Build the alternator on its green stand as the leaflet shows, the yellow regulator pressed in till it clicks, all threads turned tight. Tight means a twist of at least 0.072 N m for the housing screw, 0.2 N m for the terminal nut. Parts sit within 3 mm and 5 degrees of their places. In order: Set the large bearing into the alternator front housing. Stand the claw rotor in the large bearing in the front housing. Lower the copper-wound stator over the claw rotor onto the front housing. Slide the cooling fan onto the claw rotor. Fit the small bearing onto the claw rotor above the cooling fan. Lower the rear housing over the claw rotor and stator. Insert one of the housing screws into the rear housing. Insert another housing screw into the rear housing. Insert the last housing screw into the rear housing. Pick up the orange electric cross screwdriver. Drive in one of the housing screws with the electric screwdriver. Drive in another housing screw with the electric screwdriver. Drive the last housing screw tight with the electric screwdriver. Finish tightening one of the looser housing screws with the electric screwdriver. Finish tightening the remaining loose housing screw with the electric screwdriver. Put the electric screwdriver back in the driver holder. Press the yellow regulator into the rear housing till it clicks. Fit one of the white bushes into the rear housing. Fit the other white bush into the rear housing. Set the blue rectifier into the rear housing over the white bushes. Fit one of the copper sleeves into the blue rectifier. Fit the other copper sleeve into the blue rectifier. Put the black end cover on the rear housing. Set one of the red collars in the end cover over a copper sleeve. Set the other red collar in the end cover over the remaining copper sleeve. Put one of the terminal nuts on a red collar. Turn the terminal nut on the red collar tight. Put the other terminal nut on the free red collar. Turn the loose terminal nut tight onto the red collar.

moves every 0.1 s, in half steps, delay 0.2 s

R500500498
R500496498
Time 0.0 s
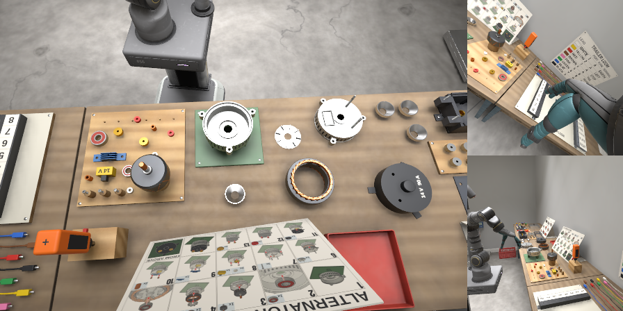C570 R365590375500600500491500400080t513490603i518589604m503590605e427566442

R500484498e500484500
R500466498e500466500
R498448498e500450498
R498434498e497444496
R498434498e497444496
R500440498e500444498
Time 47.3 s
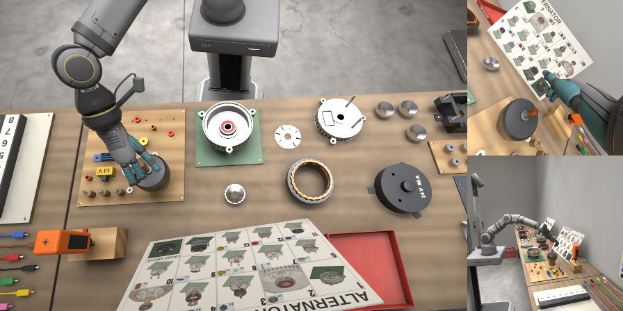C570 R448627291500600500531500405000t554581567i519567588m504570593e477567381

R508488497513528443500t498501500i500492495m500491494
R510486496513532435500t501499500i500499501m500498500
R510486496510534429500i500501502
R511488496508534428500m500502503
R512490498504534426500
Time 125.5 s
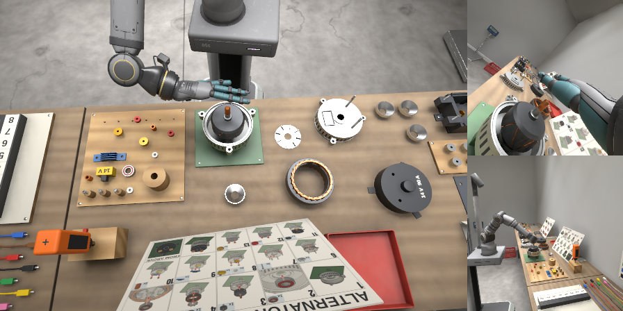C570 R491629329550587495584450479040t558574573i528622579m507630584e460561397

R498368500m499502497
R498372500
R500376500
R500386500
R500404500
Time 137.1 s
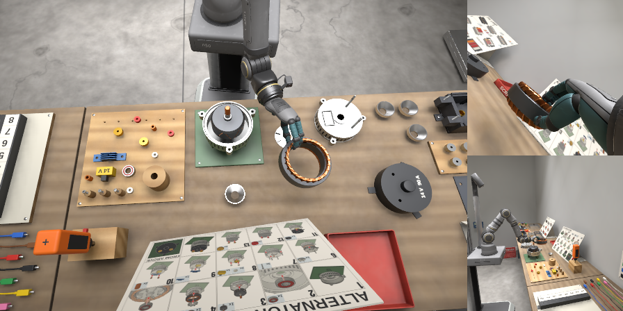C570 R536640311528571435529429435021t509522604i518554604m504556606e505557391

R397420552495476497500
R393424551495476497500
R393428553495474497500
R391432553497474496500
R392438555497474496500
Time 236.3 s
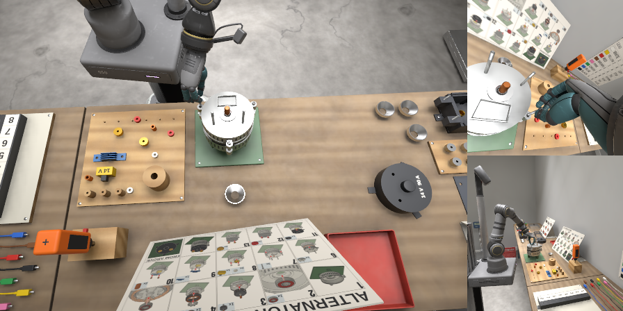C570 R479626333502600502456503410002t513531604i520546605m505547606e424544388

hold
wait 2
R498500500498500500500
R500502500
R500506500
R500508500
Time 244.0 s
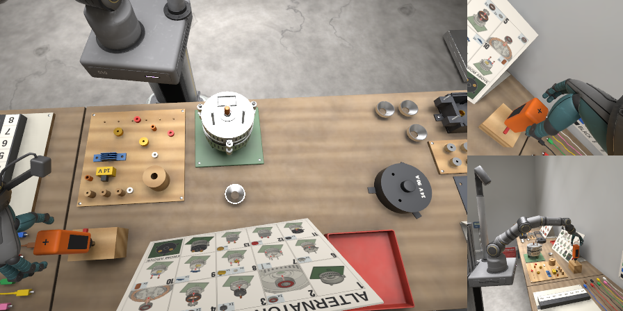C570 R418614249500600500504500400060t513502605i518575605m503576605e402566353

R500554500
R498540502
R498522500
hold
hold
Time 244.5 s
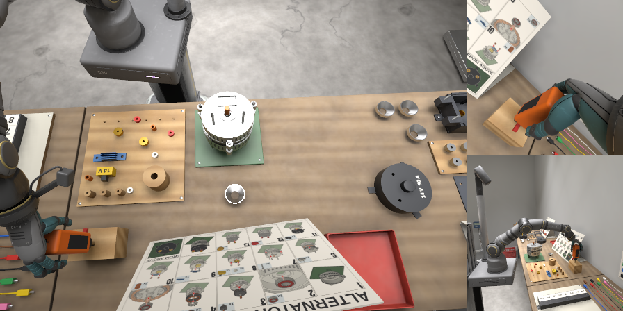C570 R418626250500600501503501400060t513502605i518575605m503576605e401567352

R500498500t500503500i500498500m500497500
Rt500505500i500496500m500495500
Ri500496500m500495500
Rt500505500i500496500m500495500
Rt500504500i500496500m500495500
Rt500504500i500496500m500495500
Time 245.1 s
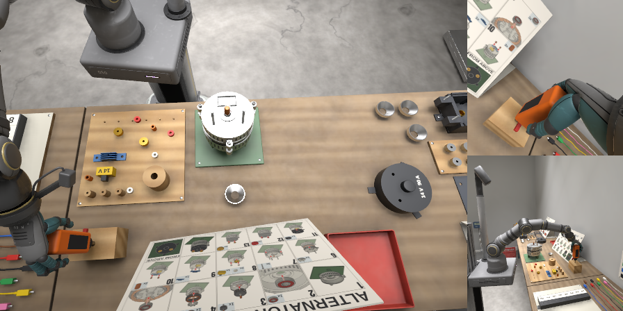C570 R418627249500600501503501400055t513505605i517573605m504572605e401568352

Rt500504500i500495500m500495500
Rt500504500i500495500m500495500
Rt500504500i500495500m500495500
Rt499500500i500495500m500500499
Rt500501500i500499500m500499500
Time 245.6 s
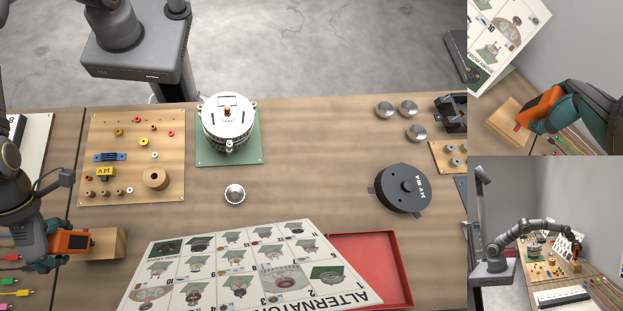C570 R418627249500600501503501400041t513511605i517566605m504565605e401568352

Rt501513498i500492499m500495499
Rt502526494i500484496m500490498
Rt503534489i500478493m500487496
hold
Rt503534489i499477493m500486496
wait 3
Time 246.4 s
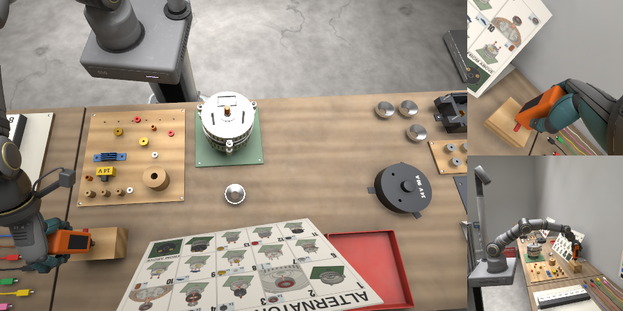C570 R418627249500600500503500400036t513514604i518563605m503564605e401568352

R498480500
R498458500
R498424500
R501404504
R508396509
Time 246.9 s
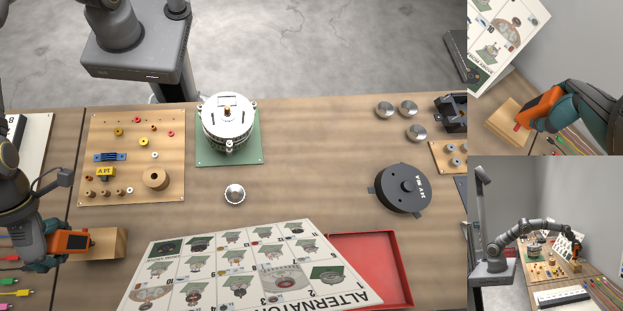C570 R418625249500600501503501400036t513514605i517562605m503563605e401567352

R519404517500498500500
R546418535500496500500
R574432554500492500500
R602444574500490498500
R614454586500488500500
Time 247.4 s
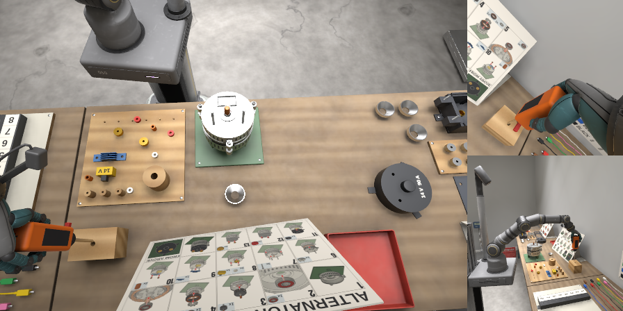C570 R421606252500600500504500400036t513514605i517562605m503563605e404563355

R621460591500488500500
R623466591500486500500
R623468591500486500500
R623472591500486500500e526474546
R623472593500486500500
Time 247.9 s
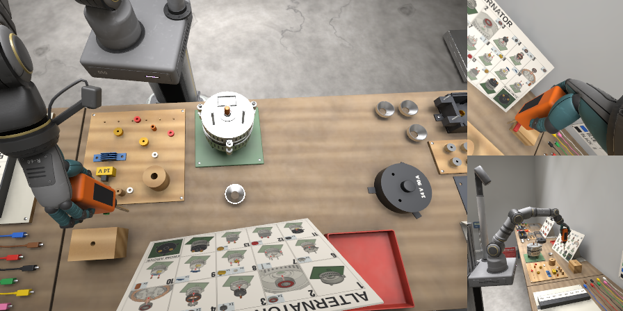C570 R445596268500600500512500401036t513514605i517562605m503563605e410552367

R623474593502488498500
R623476593502486500500
R623480591502488500500
R618484587500486500500
R609488581500488498500
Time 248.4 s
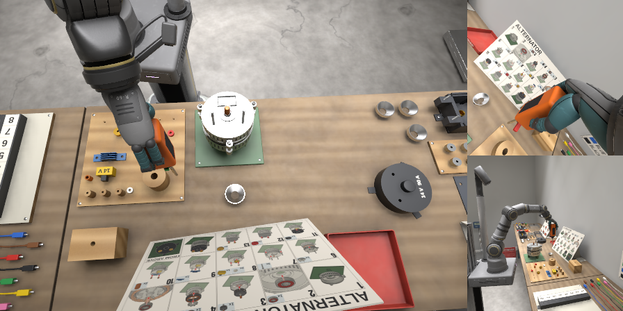C570 R471591288500600500521500402036t513514605i517562605m503563605e416547376

R593496571500490500500
R577504558500492500500
R553514540500494500500
R532520523
R514516510
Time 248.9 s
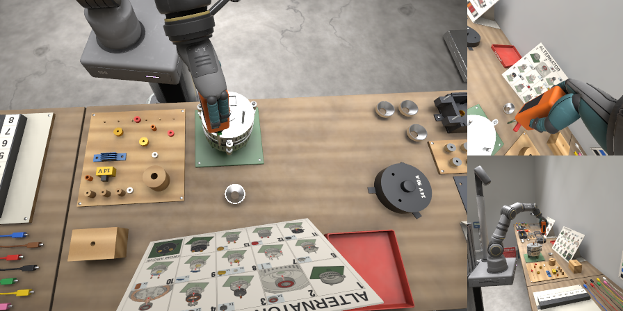C570 R494590304499600500529500404036t513514605i517562605m503563605e422547378

R503508504
hold
hold
Rt502534488m501487496
R496498499
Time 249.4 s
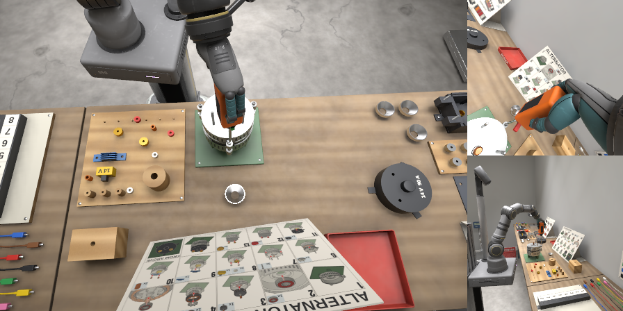C570 R498593308500600500531500405036t513514605i517562605m503563605e424548378

R494502501
R492506501
R492506501
hold
hold
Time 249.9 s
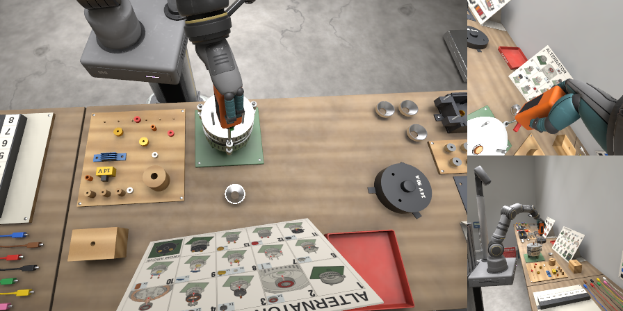C570 R498594308500600500531500405036t513514604i518562605m504563605e423547378

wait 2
R498500498
R498504498
R498508498
R498510500
R496508501
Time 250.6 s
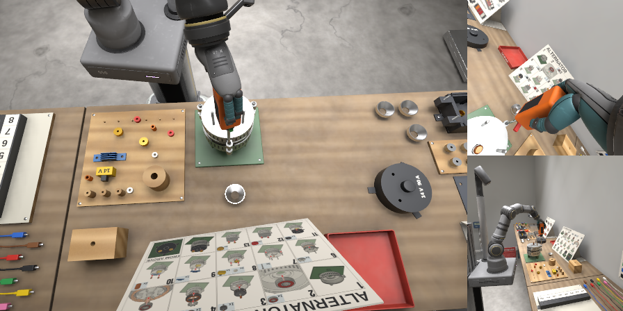C570 R497595308500600500531500405036t513514604i518562605m504563605e423547378

hold
R498508498
hold
R498506498
hold
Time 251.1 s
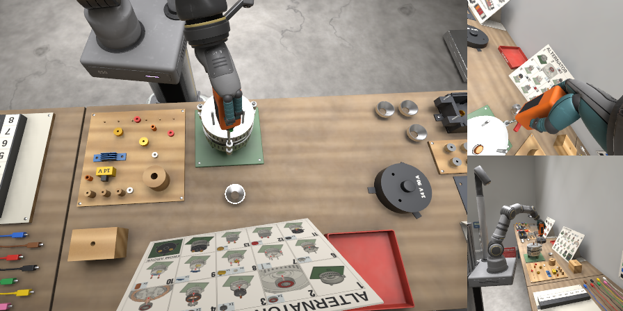C570 R497596308500600499531499405036t513514604i518562605m504563605e423547378

hold
R498508498
hold
R498506498
hold
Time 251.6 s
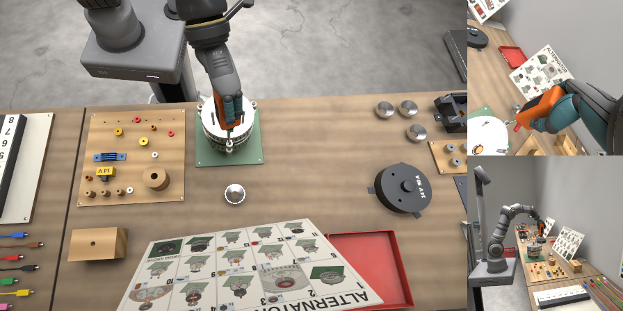C570 R497596308500600499531499405036t513514604i518562605m504563605e423547378

R498506498502502500500
hold
hold
R498508498
hold
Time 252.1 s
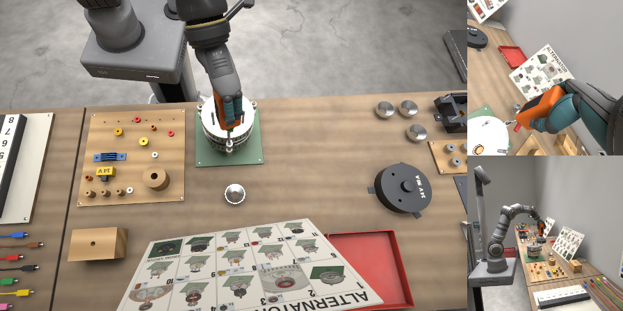C570 R497596308500600500530500405036t513514604i518562605m504563605e423547378

R498506498
hold
hold
hold
hold
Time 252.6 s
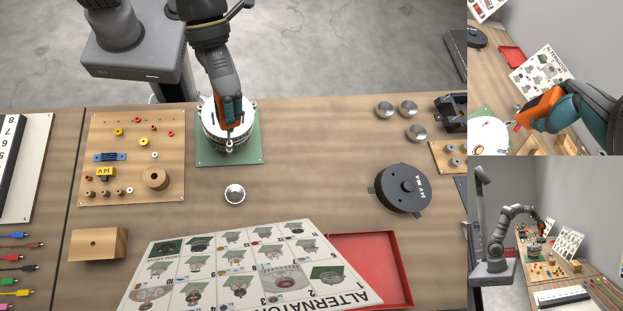C570 R497596308500600500530500405036t513514604i518562605m504563605e423547378

R496506501
hold
hold
R498506498
hold
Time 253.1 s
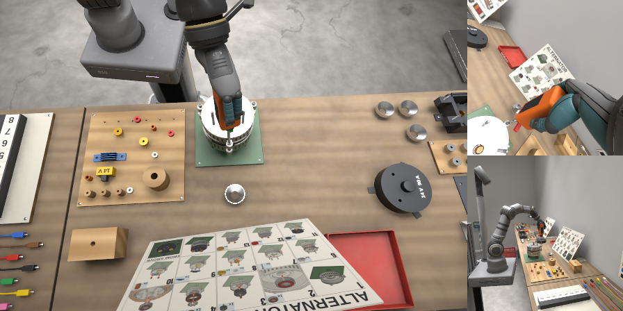C570 R497596308500600500530500405036t513514604i518562605m504563605e423547378

R498508498
hold
hold
hold
hold
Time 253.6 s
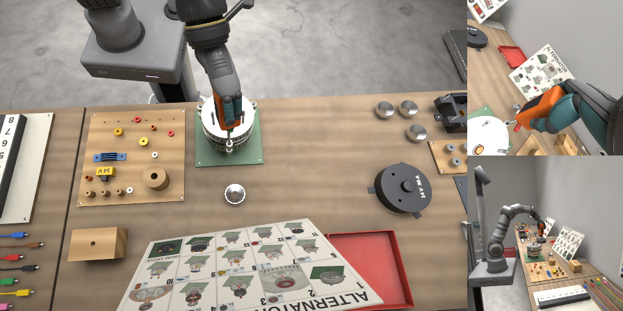C570 R497596308500600500530500405036t513514604i518562605m504563605e423547378

R498498498
R498490498
R498482500
R498478500
R498480500
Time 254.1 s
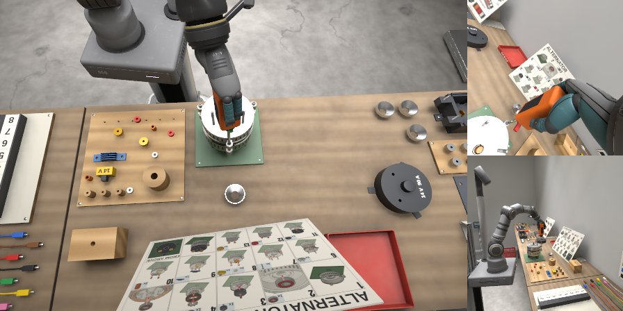C570 R497596307500600500530500405036t513514604i518562605m504563605e423547378

hold
hold
hold
R496478501500502500500
R499456504500504500500
R507428515500508500500
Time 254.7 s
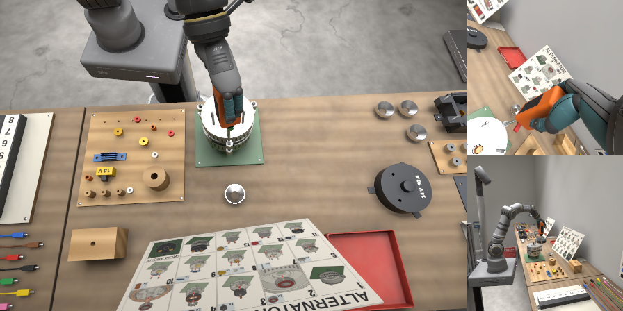C570 R497593308500600500530500405036t513514604i518562605m504563605e423547378

R515412528500516500500
R529414552500528500500
R541430574500542502500
R552462593500550502500
R557490598500554502500
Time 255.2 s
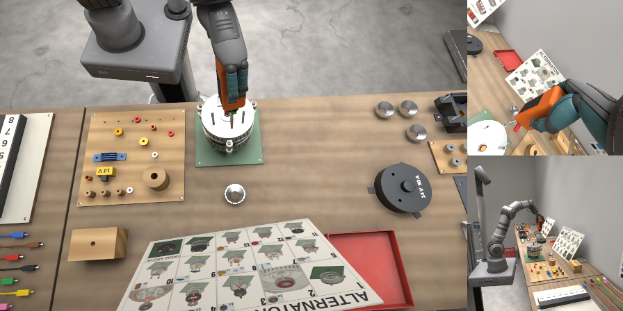C570 R500580311500600500522500402036t513514604i518562605m504563605e426548378

R552526593500552500500
R546552579502546500500
R530572556502534500500
R518576533502520500500
R507566515
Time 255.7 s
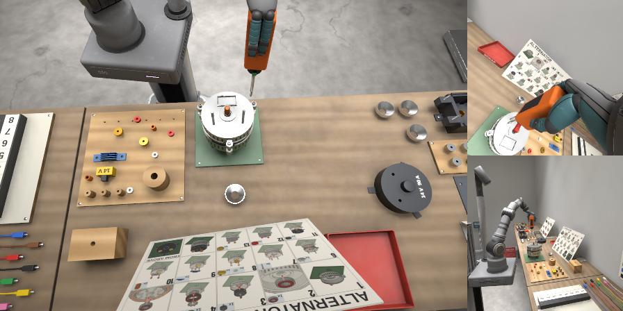C570 R511580331500600501486501401036t513514604i518562605m504563605e439552380

R501548506
R498526500t504534489i499478494
R496510499500500500500
hold
hold
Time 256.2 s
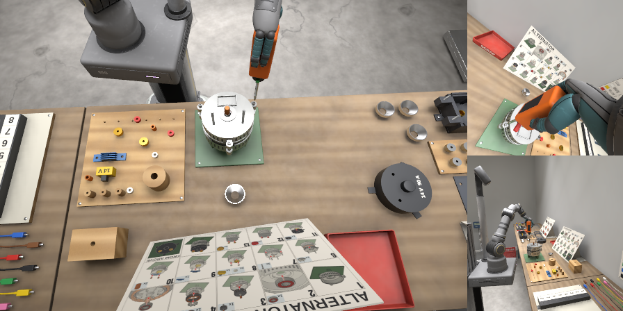C570 R514593335500600501477501403036t513514604i517562605m504563605e441553380

hold
R496504501
R494508501
R494508501
hold
